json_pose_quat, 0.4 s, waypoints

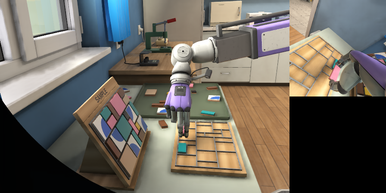R 607 209 841, 0 -1 -100, 12 99 -1, 47, tips 16 17 122, 23 79 123, 7 78 123, -8 29 64, -17 31 57. Base. Camera 654 938 1205, 9 -94 -33, -100 -8 -4
{"arm": {"position": [0.607, 0.209, 0.841], "rotation": [0.002, -0.061, -0.998, 0.007], "gripper": 0.047, "thumb": [0.016, 0.017, 0.122], "index": [0.023, 0.079, 0.123], "middle": [0.007, 0.078, 0.123], "ring": [-0.008, 0.029, 0.064], "little": [-0.017, 0.031, 0.057]}, "base": [0.000, 0.000, 0.000]}

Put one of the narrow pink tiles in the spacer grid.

{"arm": {"position": [0.589, 0.261, 0.826], "rotation": [0.002, -0.034, -0.999, 0.003], "gripper": 0.032, "thumb": [0.015, 0.028, 0.120], "index": [0.024, 0.077, 0.122], "middle": [0.006, 0.069, 0.121], "ring": [-0.009, 0.029, 0.062], "little": [-0.016, 0.031, 0.058]}}
